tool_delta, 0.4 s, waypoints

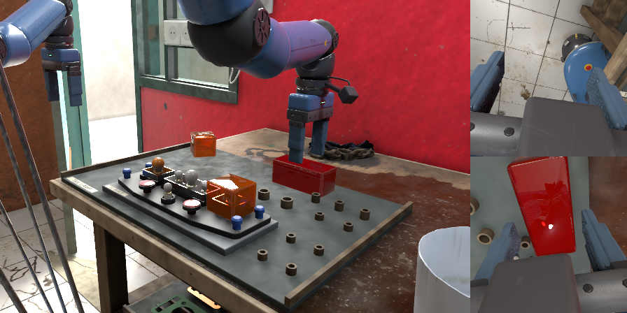R 155 235 782, 0 100 0, 68 0 73, 71. L -428 175 1002, 0 100 0, 79 0 -61, 94. Base. Camera 320, 1 30 95, 100 -3 0

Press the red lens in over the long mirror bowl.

R500500514 L500500500 B500500500
